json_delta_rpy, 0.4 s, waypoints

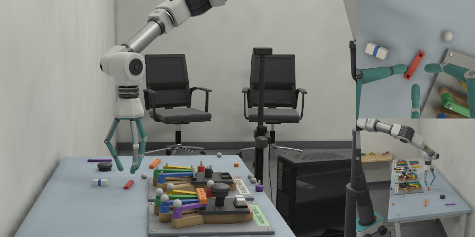R 484 -478 55, -1 0 -100, -69 72 1, 36, tips 0 -24 199, 21 12 200, -21 12 200. Base. Camera 1352 867 458, -60 -78 -16, -79 61 0

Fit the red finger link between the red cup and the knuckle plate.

{"arm": {"position": {"x": -0.6, "y": 1.1, "z": -43.0}, "rotation": {"roll": -0.1, "pitch": -0.2, "yaw": 0.0}, "thumb": {"thumb_x": 0.0, "thumb_y": -0.1, "thumb_z": 0.0}, "index": {"index_x": 0.1, "index_y": 0.0, "index_z": -0.1}, "middle": {"middle_x": -0.3, "middle_y": -0.1, "middle_z": 0.0}}, "base": {"forward": 0.2, "left": -0.1, "turn_left": 0.0}}
